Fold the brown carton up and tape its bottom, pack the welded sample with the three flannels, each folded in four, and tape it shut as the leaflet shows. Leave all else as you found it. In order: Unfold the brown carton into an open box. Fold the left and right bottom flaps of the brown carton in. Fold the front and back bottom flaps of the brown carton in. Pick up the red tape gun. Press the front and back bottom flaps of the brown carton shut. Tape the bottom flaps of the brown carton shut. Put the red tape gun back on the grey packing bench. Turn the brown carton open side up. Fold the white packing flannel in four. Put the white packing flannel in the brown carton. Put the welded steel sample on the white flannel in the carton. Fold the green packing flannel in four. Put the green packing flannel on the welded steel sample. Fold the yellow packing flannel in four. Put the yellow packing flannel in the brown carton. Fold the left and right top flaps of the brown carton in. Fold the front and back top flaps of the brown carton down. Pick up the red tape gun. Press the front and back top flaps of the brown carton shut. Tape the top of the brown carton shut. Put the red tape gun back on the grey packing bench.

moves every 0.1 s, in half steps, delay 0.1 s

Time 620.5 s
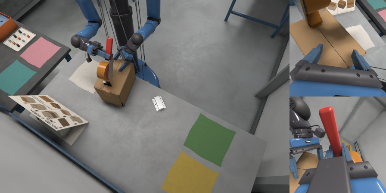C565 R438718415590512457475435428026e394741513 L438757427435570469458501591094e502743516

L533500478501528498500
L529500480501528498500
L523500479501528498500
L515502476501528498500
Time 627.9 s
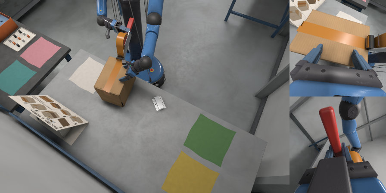C565 R461739482588503452491403476026e400725588 L448759412431570516522500597094e502714481

R507540519485500505500
R506542518485498505500
R506542518485498505500
R505542515487500506500
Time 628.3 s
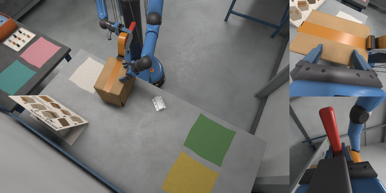C565 R462748486588500452496400494026e395724589 L448759412431570516522500597094e502714481

R505544510487500506500
R503546507485500505500
R502546504485500505500
R502544501485500505500
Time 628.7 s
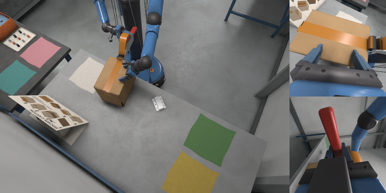C565 R463757488588497452503401511027e391725586 L448759412431570516522500597094e502714481

R501544498485500505500
R499546497485500505500
R499544494485500505500
R500544493485500505500
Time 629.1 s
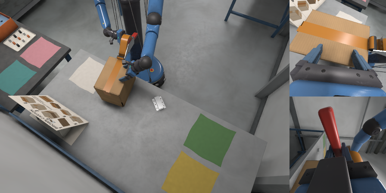C565 R463767488588493453508405529027e392728582 L448759412431570516522500597094e502714481

R499544490485500505500
R497544489488500504500
R498544487491500504500
R498544487493500503500
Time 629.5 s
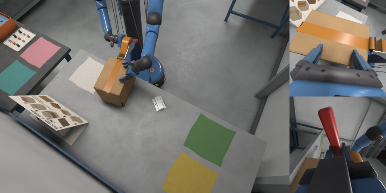C565 R463777487588491454513411543027e396732576 L448759412431570516522500598094e502714481

R497540489491500504500
R497538489491500504500
R499538490491500504500
R501540491493500503500
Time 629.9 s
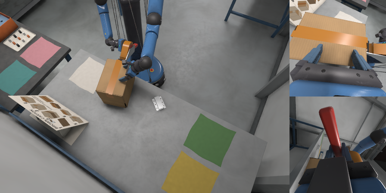C565 R462787485589490455515414549026e400736569 L448759412431570516522500598094e502714481

R500536493496500502500
R499530494497500501500
R500522496
R500514496
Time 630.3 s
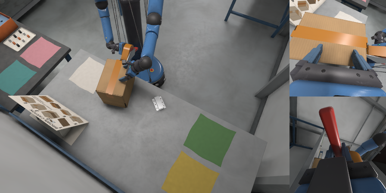C565 R462794485589490455517416552026e402739562 L448759412431570516522500598094e502714481

R500506496
hold
R500496496498500499500
hold
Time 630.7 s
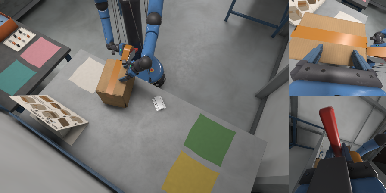C565 R462797485589490455517416552026e402740559 L448759412431570516522500598094e502714481

hold
R501488498503498499500
R499478502508498498500
R500468504515498495500
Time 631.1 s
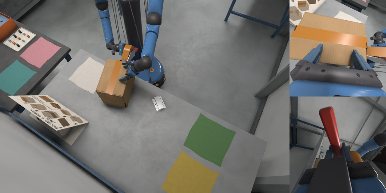C565 R462796485589490455516415551026e402739560 L448759412431570516522500598094e502714481

R497462508520498494500 L501504503
R497454508524498491500 L499506502
R497446508527498491500
R500442504528498489500
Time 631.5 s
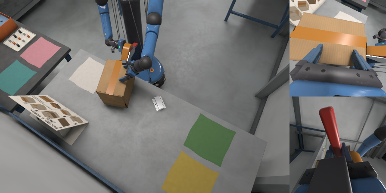C565 R462789487589493456512408538026e402736569 L448759412431570516522500598094e502714481

R501444503528500489500 L500508500
R500444500527500491500
R499444497527500491500
R499446494527500491500
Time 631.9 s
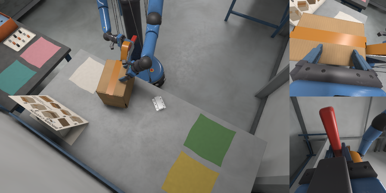C565 R462776488589498455504401512026e400731578 L447759412431570516522500597094e502714481

R498446492525500490500
R496446488525500490500
R494448487527500491500
R493450484526500492500
